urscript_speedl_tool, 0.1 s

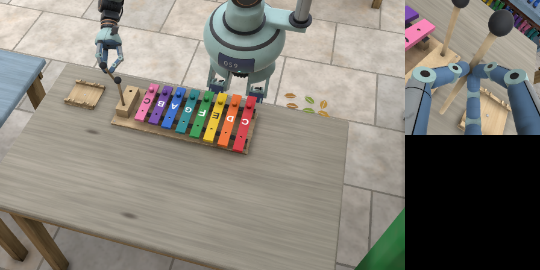R -337 1091 1107, 0 44 -90, -100 6 2, 4, tips 0 -13 145, 6 5 144, -6 5 144. Base. Camera 1235, 0 80 60, 100 0 0

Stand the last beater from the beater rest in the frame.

speedl(in_tool([0.062, -0.156, -0.001, 0.13, 1.03, -0.18]), a=5)
rq_move(255)
set_thumb([0.000, 0.000, 0.000])
set_index([0.000, 0.000, 0.000])
set_middle([0.000, 0.000, 0.000])
set_base([0.000, 0.000, 0.00])
